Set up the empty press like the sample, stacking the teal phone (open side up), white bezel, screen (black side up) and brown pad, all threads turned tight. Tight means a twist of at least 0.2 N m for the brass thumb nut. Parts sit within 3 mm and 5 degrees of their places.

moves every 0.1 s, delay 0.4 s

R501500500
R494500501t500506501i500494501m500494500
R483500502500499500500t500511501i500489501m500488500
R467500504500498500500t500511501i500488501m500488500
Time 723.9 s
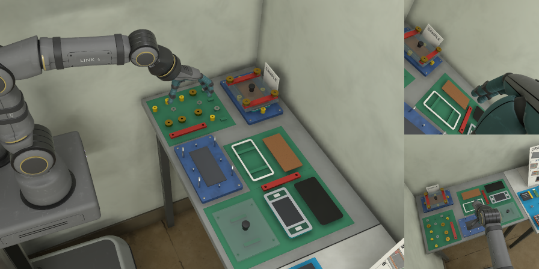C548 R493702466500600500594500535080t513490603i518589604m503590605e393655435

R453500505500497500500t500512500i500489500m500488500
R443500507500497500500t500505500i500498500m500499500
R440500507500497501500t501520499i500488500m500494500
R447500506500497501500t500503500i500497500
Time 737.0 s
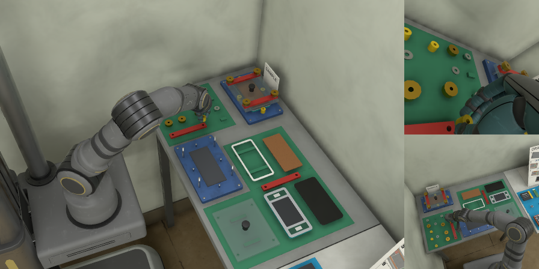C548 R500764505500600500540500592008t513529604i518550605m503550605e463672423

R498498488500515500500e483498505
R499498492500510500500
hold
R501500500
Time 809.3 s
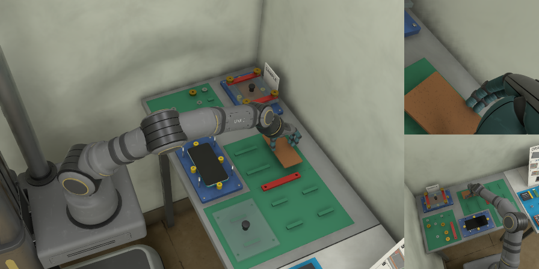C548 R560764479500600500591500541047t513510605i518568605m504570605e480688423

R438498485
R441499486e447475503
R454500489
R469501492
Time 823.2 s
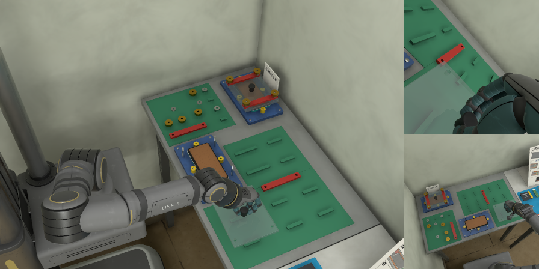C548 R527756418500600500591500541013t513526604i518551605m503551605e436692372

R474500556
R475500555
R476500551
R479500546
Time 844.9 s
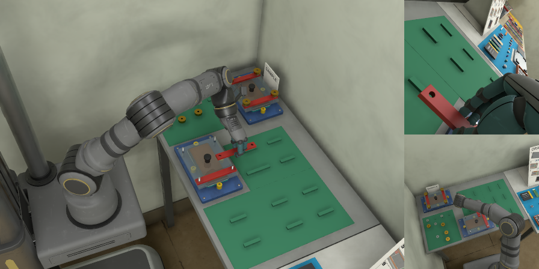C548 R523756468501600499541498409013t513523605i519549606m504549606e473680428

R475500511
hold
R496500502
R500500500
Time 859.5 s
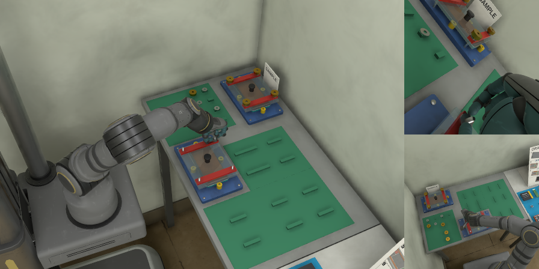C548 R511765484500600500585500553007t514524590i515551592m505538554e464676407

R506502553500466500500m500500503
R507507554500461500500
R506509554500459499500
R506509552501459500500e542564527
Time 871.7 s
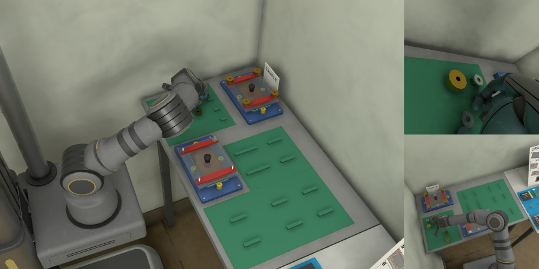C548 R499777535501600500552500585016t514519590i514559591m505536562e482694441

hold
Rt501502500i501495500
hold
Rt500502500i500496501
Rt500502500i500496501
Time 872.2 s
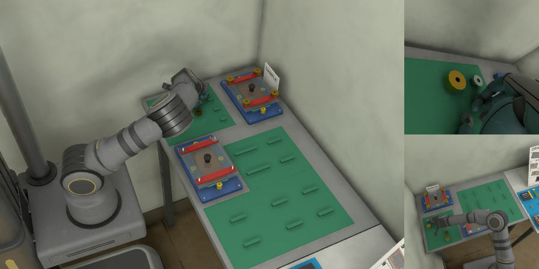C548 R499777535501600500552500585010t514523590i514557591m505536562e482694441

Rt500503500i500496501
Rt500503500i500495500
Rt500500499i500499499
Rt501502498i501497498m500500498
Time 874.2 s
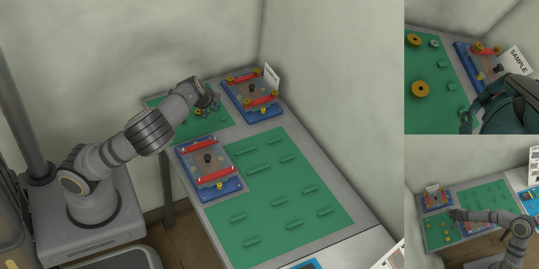C548 R508761505500600501564499577005t515526590i515551592m505537555e472681415

R520498437500511500500e477507464
R518499441499510500500t500503499i500497499
R515502453499509500500t500502499i500498499m500500501
R510506468499508500500m500500502
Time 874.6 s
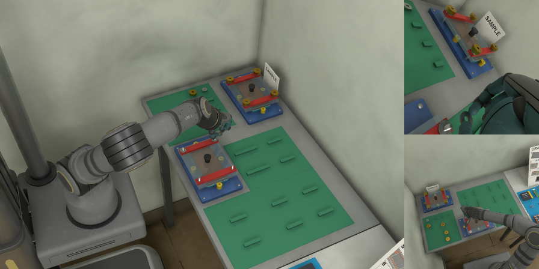C548 R515760482500600500574500567005t515526591i515551592m505537555e462678401

R506506484
hold
R501501499
R500500500
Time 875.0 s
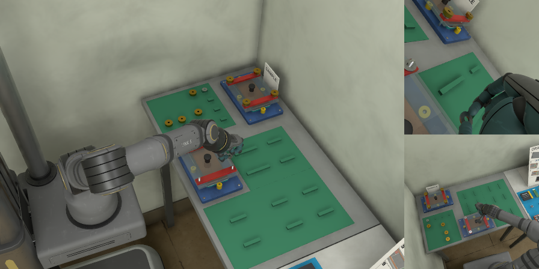C548 R521759461500600500582500557005t515526591i515551592m505537555e454680390

hold
R500500500
R501501500
R501502500
R501504500
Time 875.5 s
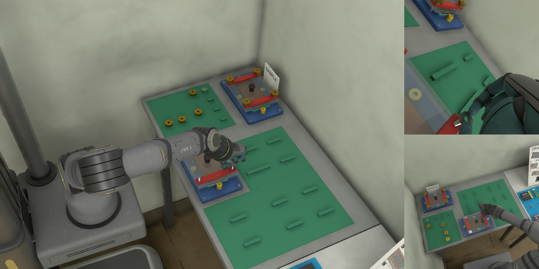C548 R523761456500600500585500553005t515526590i515551592m505537556e453679390

R500505500
R500506500
R500506500
R501506500
R501506500
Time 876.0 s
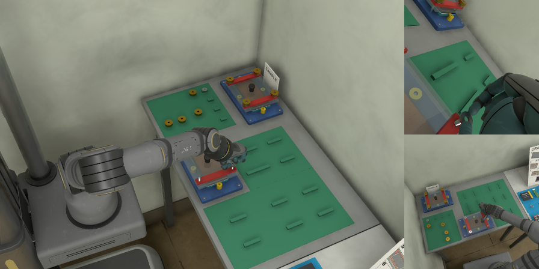C548 R523762456500600500585500553005t515526590i515551592m505537556e453679390

R501506500
R500506500
R500504500
hold
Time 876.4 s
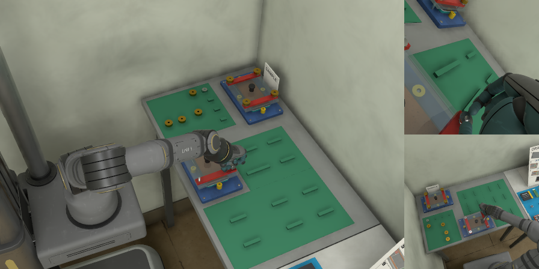C548 R523764456500600500585500553005t515526590i515551592m505537556e454679391

hold
hold
Rt500501500i500499500
R500499500t500499500i500501500
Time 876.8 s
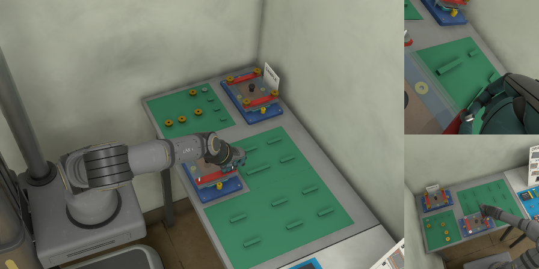C548 R523766456500600500585500553005t515526590i515551592m505537556e455679392

R500497500t500498500i500502500
R500488502t500497500i500503500
R499479508t499493501i499507500m500500502
R496478524500499500500i499507500m500499504e501497506
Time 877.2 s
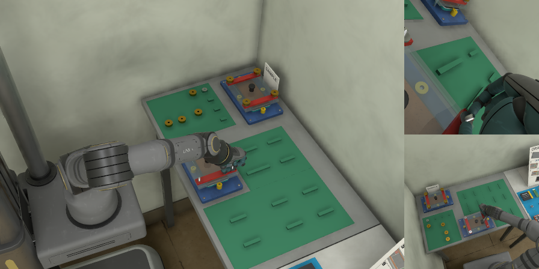C548 R523766456500600500585500553006t515526591i515551592m505537556e455679392

R492485542500497500500t499496500i499506500m500499504
R490494556500491500500m500500504
R489500561500484500500
R489503561501478501500e537517516
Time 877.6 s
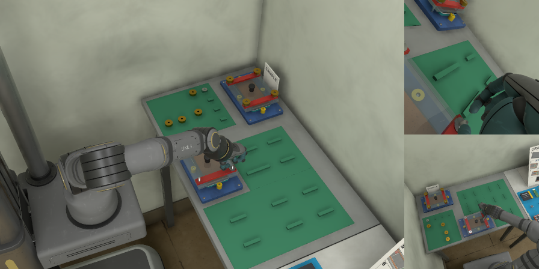C548 R523761458500600500585500553013t514521591i515555592m505537557e454678392

R489504561501474501500m500500501e541525514
R489504561501472500500e543531516
R488505562500470500500e543535521
R488504562500469500500e542539526
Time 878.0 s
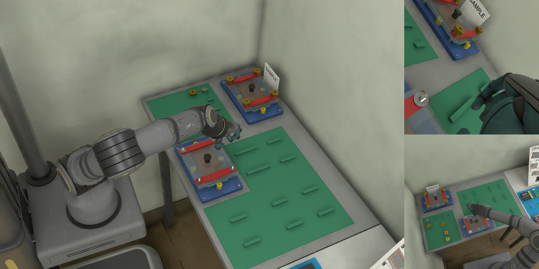C548 R519759477500600499577500564017t514519591i514560592m505537562e460677399

R488504561501468500500e539542532
R489504561501468500500e534544538
R489504561501468500500e528544546
R488504561501468499500e521542553
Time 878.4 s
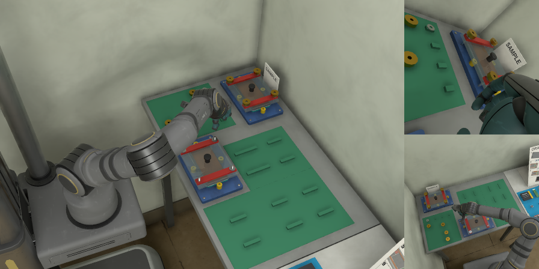C548 R514761500500600499550501587017t513519591i514560592m505537562e475687405

R488504561501469499500e513538560
R489504559501471499500e504533564
R490503555500473500500e495529568
R491503545500476500500e488524559
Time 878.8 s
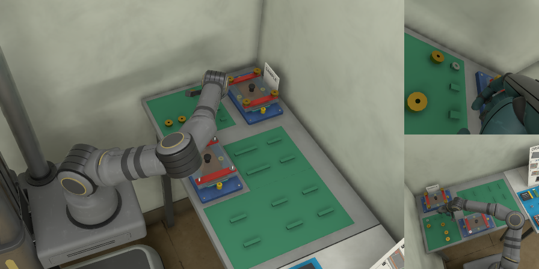C548 R510762522499600499512501599017t513519591i514560592m505537563e488703419

R493502532501480500500
R497501517501487499500
hold
hold
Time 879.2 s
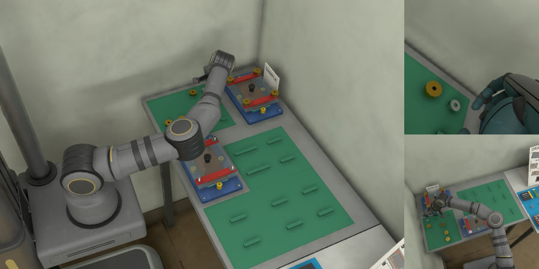C548 R506764543499600499476501597017t513519591i514560592m505537563e490716441

R501499499
hold
hold
hold
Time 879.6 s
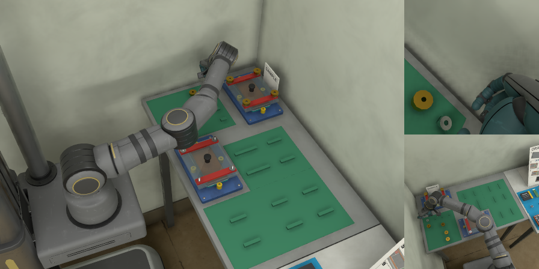C548 R504764549500600500461500592017t513519591i514560592m505537563e486720455

hold
R500498499
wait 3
R499506500
R498513500
R496521500
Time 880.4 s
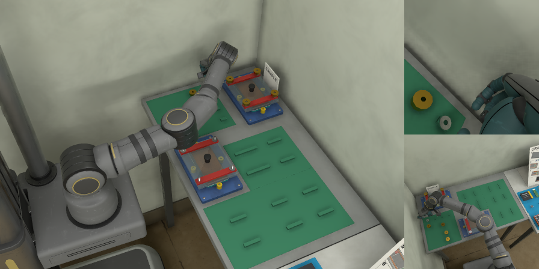C548 R505764549500600500462500592017t513519591i514560592m505537563e486720454

R496525500
R496523500
R498517500
R499509500
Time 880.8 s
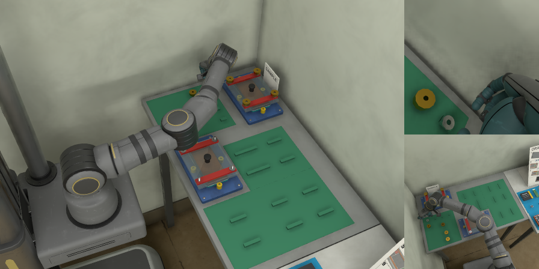C548 R504767550500600500462500592017t513519591i514560592m505537563e487721454

R500503499
hold
hold
hold
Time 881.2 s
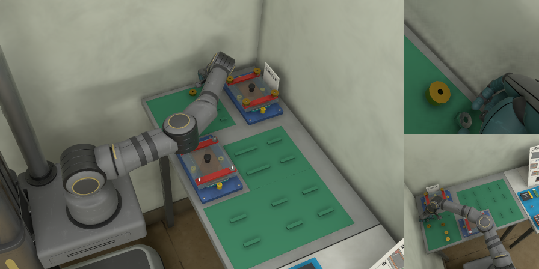C548 R503775550500600500462500592017t513519591i514560592m505537563e487724454

Rt501503500i501497500
Rt501505500i501495500
hold
Ri500495500
Rt500502500i500495500
Ri500495500
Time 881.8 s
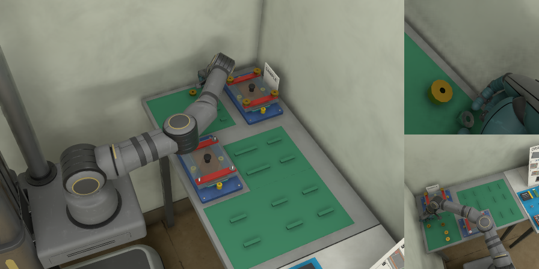C548 R503775550500600500462500592016t514519591i514559592m505537563e487724454

Rt500502500i500495500
Rt500503500
Rt500501499i500498499m500500499
Rt501502498i501497498m500500497
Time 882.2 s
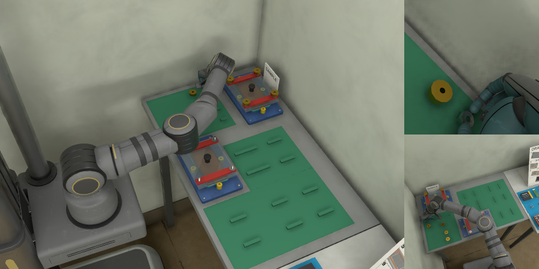C548 R503775550500600500462500592009t514524591i515553592m505537563e487724454

R500499499
R500491499t501504498i501496498m500500497
R500481496m500500497
R500473482
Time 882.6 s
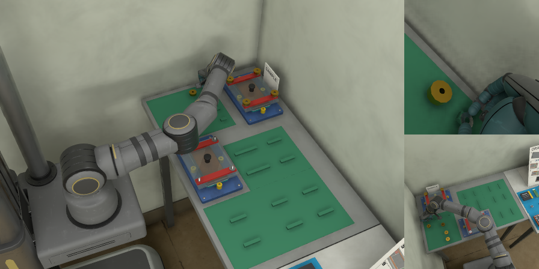C548 R503775550500600500462500592006t514525591i515551592m505537562e487724454

R499472465m500500497e512485460
R499479449500502501500e514487442
R498487441500504501500e511489435
R498493436500505501500m500500498e505488431
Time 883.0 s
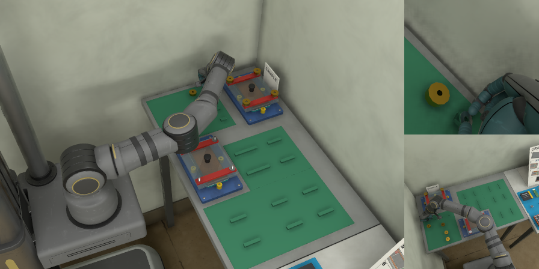C548 R503772549500600500462500592006t515525590i515550591m505537559e487723453

R497494435500506500500e499490432
R497495435500507500500
R497495436500508501500
R498495435499508501500
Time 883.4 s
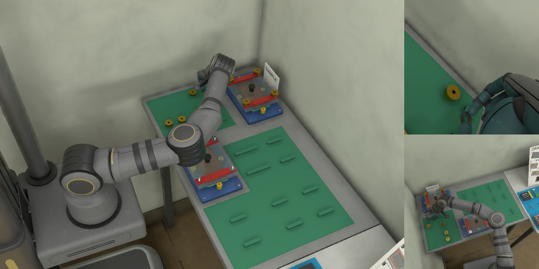C548 R503765534500600500464500593006t515525590i515550591m505537556e492718436

R498495435499508501500e476497440
R498495435499508501500
R498495436500509501500
R498495436500509501500
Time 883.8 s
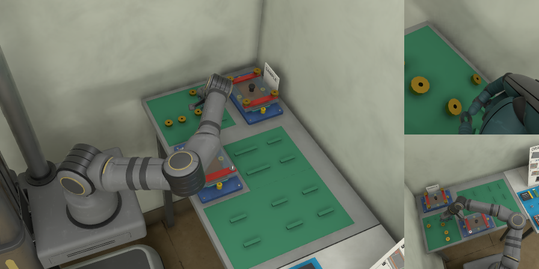C548 R502763511501600501472500596006t515525590i515550591m505537554e490714411

R498496436500509500500
R498495436499508500500e452508454
R498495436499508500500e450510460
R498496438500508501500
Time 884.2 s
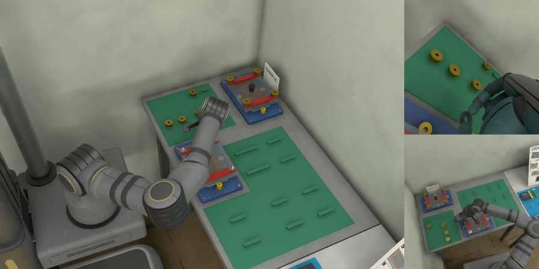C548 R501761488500600500482500598006t515525590i515550591m505537554e480713390

R499498442500507501500
R499502455500506501500
R500505469499506500500
R500505484
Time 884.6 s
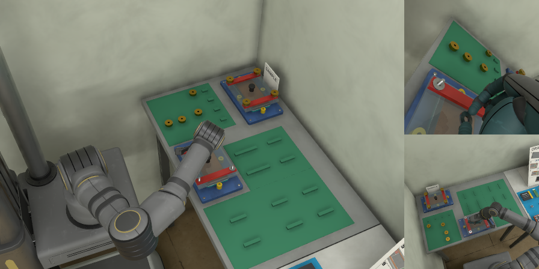C548 R500760465500600500493500600006t515525590i515550591m505537554e463715373

hold
R501501499
hold
hold
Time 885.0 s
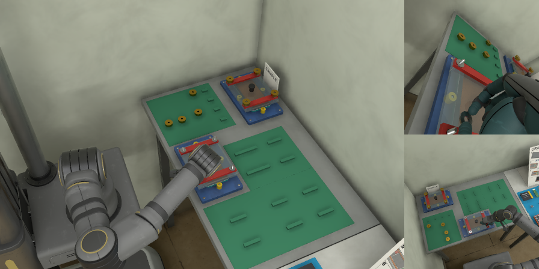C548 R499760448500600501502499600005t515525590i515550591m505537554e448718365

hold
hold
hold
R501500501
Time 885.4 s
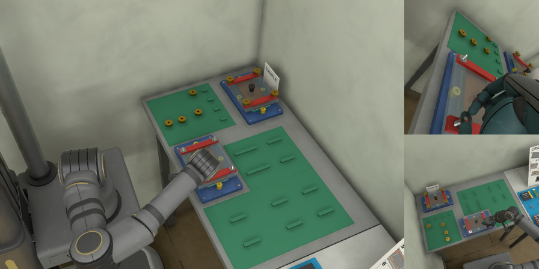C548 R499761446500600500503500600005t515525590i515550591m505537554e447718365

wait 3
R500501500
hold
R501502501
R501503501
R501505501
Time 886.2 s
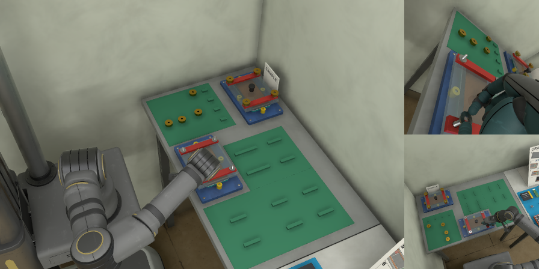C548 R499761447500600500503500600005t515525590i515550591m505537554e447717365

R500506500
R500506500
R500506500
R501506500
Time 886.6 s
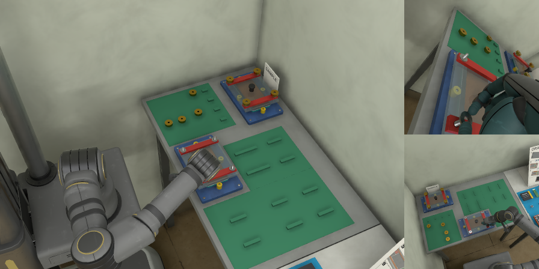C548 R499762447500600500503500600005t515525590i515550591m505537554e447718365

R501506500
R501506500
hold
R500502501
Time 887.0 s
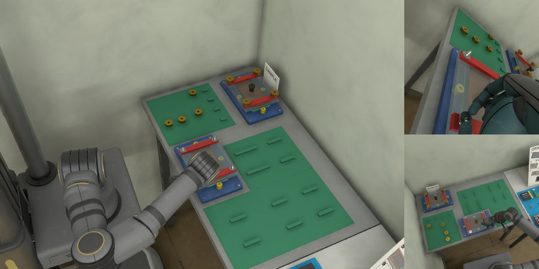C548 R499764447500600500503500600005t515525590i515550591m505537554e447718365

hold
hold
hold
Rt500502499i500498499
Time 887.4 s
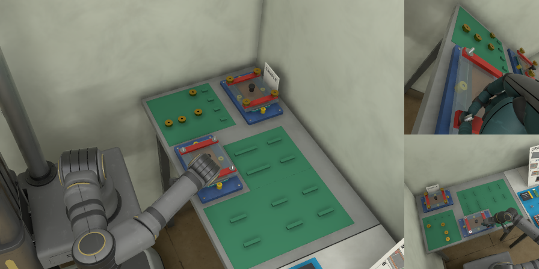C548 R500766447500600500503500600005t515525590i515550591m505537554e447719365

R500499500t500499500i500499500
Ri500501500
R501497500t500498500i500502500
R501490500t500497500i500505500m500500501
R501483500t499492501i499510500m500500504e500499500
R500479500t499492501i499511500m500500505
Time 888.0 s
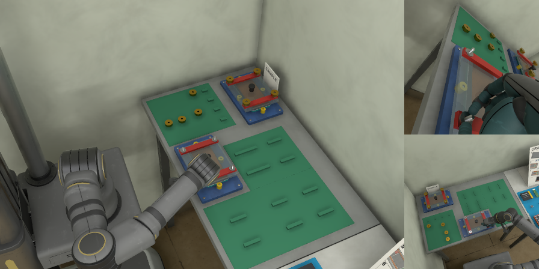C548 R499766447500600500503500600006t515525590i515550591m505537554e447719365

R500479500t499495500i499508500m500500505
R500485500i499504500m500500504
Rm500500503
hold
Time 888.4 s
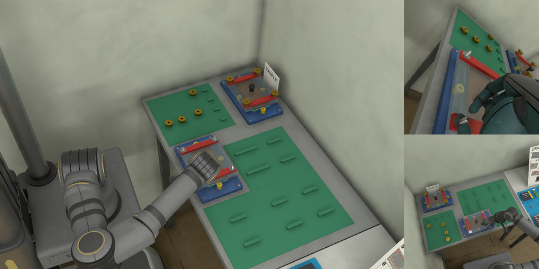C548 R499763447500600500503500600012t515521590i515555591m505537555e447718365

hold
hold
Rt500498503i500503504m500500504
Rt500492510i500511511m499501518
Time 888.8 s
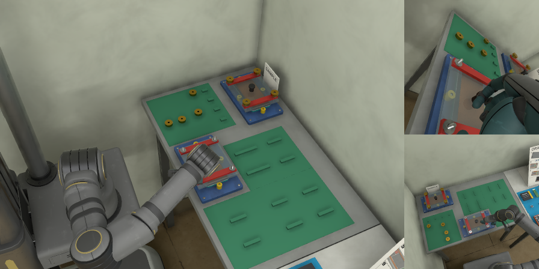C548 R499757447500600500503500600021t514516591i514563591m505537561e447717365

Rt502481513i502520513m498519536
Rt500477510i503522508m498546538
Rt500481503i504514502m499546525
Rt498490499i503506499m500536508
Rm500518500
Rt499498500
